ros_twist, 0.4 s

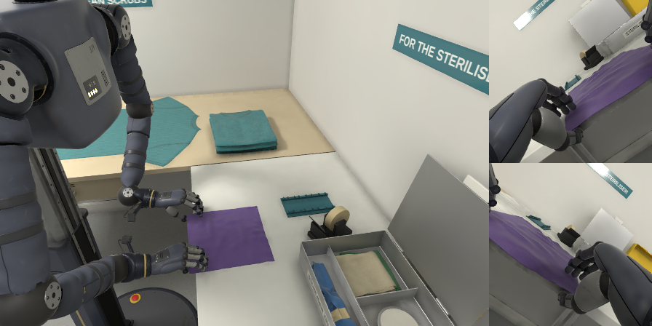R 311 -66 856, 59 24 -77, 71 29 64, 32, tips 15 23 124, 21 69 126, 4 70 125, -12 71 122, -27 72 109. L 266 129 855, 64 4 -77, -77 -5 -64, 32, tips 15 -23 124, 21 -70 125, 4 -70 125, -13 -71 121, -28 -71 109. Base. Camera 496 -663 1611, -6 83 -56, 100 6 -1

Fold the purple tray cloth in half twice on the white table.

right_twist: {linear: {x: -0.009, y: -0.004, z: 0.024}, angular: {x: 0.00, y: 0.00, z: 0.00}}
right_gripper: {position: 0.020}
right_thumb: {thumb_x: 0.000, thumb_y: 0.007, thumb_z: -0.002}
right_index: {index_x: 0.000, index_y: -0.009, index_z: -0.002}
right_middle: {middle_x: 0.000, middle_y: -0.008, middle_z: 0.000}
right_ring: {ring_x: 0.000, ring_y: -0.023, ring_z: 0.000}
right_little: {little_x: 0.000, little_y: -0.019, little_z: 0.000}
left_twist: {linear: {x: -0.008, y: 0.000, z: 0.027}, angular: {x: 0.00, y: 0.00, z: 0.00}}
left_gripper: {position: 0.023}
left_thumb: {thumb_x: 0.000, thumb_y: 0.001, thumb_z: 0.000}
left_index: {index_x: 0.000, index_y: 0.001, index_z: 0.000}
left_middle: {middle_x: 0.000, middle_y: 0.006, middle_z: 0.000}
left_ring: {ring_x: 0.000, ring_y: 0.012, ring_z: 0.000}
left_little: {little_x: 0.000, little_y: 0.007, little_z: 0.000}
cmd_vel: {linear: {x: 0.000, y: 0.000}, angular: {z: 0.000}}
